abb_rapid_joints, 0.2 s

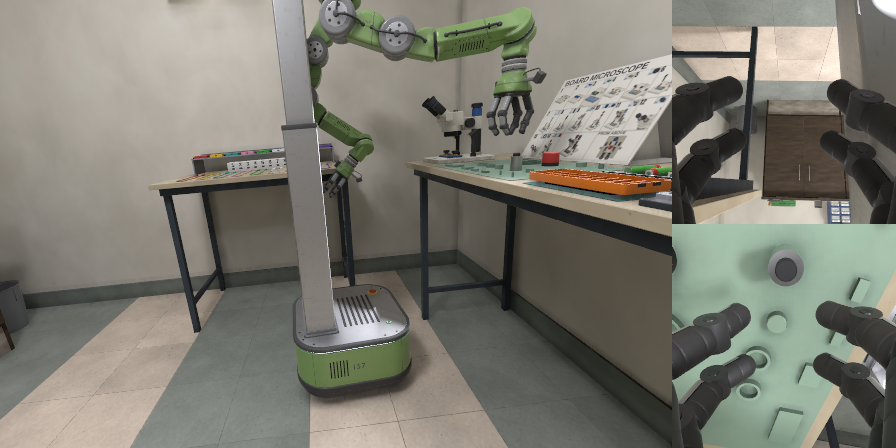R joints 19 -21 75 39 142 115 -71, 461 -324 934, -1 1 -100, -97 -23 1, 38, tips 18 -27 146, 18 27 146, -18 27 146, -18 -27 147. L joints -9 -34 3 85 142 118 -127, -12 204 732, -67 8 -74, -11 -99 0, 50, tips 18 33 147, 18 -33 147, -18 -33 147, -18 33 147. Torso joints 844. Base. Camera -150 -1167 943, 11 96 -26, 99 -14 -8
T_ROB_R: MoveAbsJ [18.7,-20.7,75.2,38.8,142.1,115.4,-70.5], vmax, fine, tool0;
T_ROB_R: g_MoveTo 38.1;
T_ROB_R: Set_thumb [18.5,-27.1,146.3];
T_ROB_R: Set_index [18.4,27.0,146.4];
T_ROB_R: Set_middle [-18.4,27.0,146.2];
T_ROB_R: Set_ring [-18.4,-27.4,146.8];
T_ROB_L: MoveAbsJ [-9.0,-33.9,3.2,84.5,141.8,118.2,-127.5], vmax, fine, tool0;
T_ROB_L: g_MoveTo 49.8;
T_ROB_L: Set_thumb [18.4,33.0,146.5];
T_ROB_L: Set_index [18.4,-32.8,146.9];
T_ROB_L: Set_middle [-18.4,-32.8,146.9];
T_ROB_L: Set_ring [-18.4,32.8,146.9];
Set_torso [843.8];
Set_base [0.0,0.0,0.0];

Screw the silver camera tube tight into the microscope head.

T_ROB_R: MoveAbsJ [20.4,-19.1,71.3,37.3,145.0,108.5,-80.7], vmax, fine, tool0;
T_ROB_R: g_MoveTo 38.5;
T_ROB_R: Set_thumb [19.1,-27.3,145.7];
T_ROB_R: Set_index [18.4,26.9,147.1];
T_ROB_R: Set_middle [-18.4,26.8,146.2];
T_ROB_R: Set_ring [-18.4,-27.6,146.4];
T_ROB_L: MoveAbsJ [-8.9,-33.9,3.2,84.5,141.7,118.2,-127.6], vmax, fine, tool0;
T_ROB_L: g_MoveTo 50.2;
T_ROB_L: Set_thumb [18.4,32.9,146.5];
T_ROB_L: Set_index [18.4,-33.1,147.0];
T_ROB_L: Set_middle [-18.4,-33.1,147.0];
T_ROB_L: Set_ring [-18.4,33.1,147.0];
